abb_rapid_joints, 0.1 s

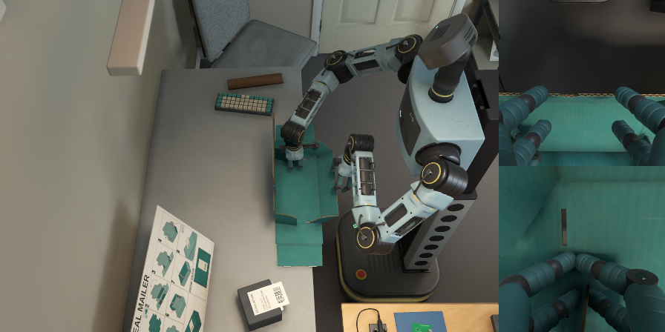R joints 53 26 -79 85 57 -89 -32, 439 -118 816, -7 -12 -99, -1 99 -12, 0, tips 19 -12 131, 19 1 127, -19 8 127, -19 -7 124. L joints 35 22 -78 126 28 -107 -5, 294 17 892, 22 0 -98, 1 100 0, 60, tips 18 38 131, 19 -38 131, -19 -38 131, -19 38 131. Torso joints 759. Base. Camera 530 951 2409, 4 -55 -83, -100 -1 -5
T_ROB_R: MoveAbsJ [53.1,26.4,-79.4,85.4,57.5,-89.0,-31.7], vmax, fine, tool0;
T_ROB_R: g_MoveTo 0.0;
T_ROB_R: Set_thumb [18.8,-12.2,130.8];
T_ROB_R: Set_index [18.6,1.4,127.0];
T_ROB_R: Set_middle [-18.6,8.5,126.7];
T_ROB_R: Set_ring [-18.6,-6.8,124.3];
T_ROB_L: MoveAbsJ [35.5,21.9,-77.7,125.9,28.1,-107.0,-4.5], vmax, fine, tool0;
T_ROB_L: g_MoveTo 59.9;
T_ROB_L: Set_thumb [18.3,37.8,130.8];
T_ROB_L: Set_index [18.6,-38.3,130.8];
T_ROB_L: Set_middle [-18.6,-38.3,131.2];
T_ROB_L: Set_ring [-18.6,38.2,131.0];
Set_torso [758.6];
Set_base [0.0,0.0,0.0];

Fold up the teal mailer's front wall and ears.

T_ROB_R: MoveAbsJ [52.8,25.5,-79.8,82.7,57.8,-88.7,-32.9], vmax, fine, tool0;
T_ROB_R: g_MoveTo 27.5;
T_ROB_R: Set_thumb [18.8,-36.2,134.8];
T_ROB_R: Set_index [18.6,10.6,131.5];
T_ROB_R: Set_middle [-18.6,3.9,127.3];
T_ROB_R: Set_ring [-18.6,3.4,119.4];
T_ROB_L: MoveAbsJ [35.6,21.8,-77.5,125.6,28.4,-107.0,-4.7], vmax, fine, tool0;
T_ROB_L: g_MoveTo 60.2;
T_ROB_L: Set_thumb [18.3,37.9,130.8];
T_ROB_L: Set_index [18.6,-38.5,130.8];
T_ROB_L: Set_middle [-18.6,-38.2,131.2];
T_ROB_L: Set_ring [-18.6,37.6,131.7];
Set_torso [757.8];
